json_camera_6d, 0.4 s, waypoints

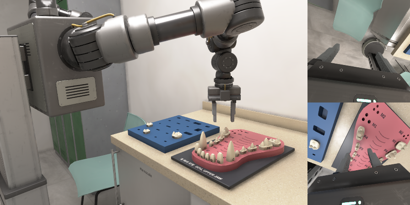R 260 59 904, 6 97 23, 99 -2 -16, 52. L -353 -179 1413, 5 97 23, 65 14 -75, 110. Base. Camera 400, -5 -97 -23
{"right": {"position": [0.260, 0.059, 0.904], "rotation": [0.148, -0.236, 0.960, 0.987, -0.023, -0.158], "gripper": 0.052}, "left": {"position": [-0.353, -0.179, 1.413], "rotation": [0.760, -0.187, 0.622, 0.648, 0.143, -0.748], "gripper": 0.110}, "base": [0.000, 0.000, 0.000]}

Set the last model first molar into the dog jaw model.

{"right": {"position": [0.132, 0.064, 0.961], "rotation": [-0.351, -0.198, 0.915, 0.935, -0.125, 0.331], "gripper": 0.052}, "left": {"position": [-0.353, -0.180, 1.413], "rotation": [0.760, -0.187, 0.622, 0.648, 0.143, -0.748], "gripper": 0.110}, "base": [0.000, 0.000, 0.000]}
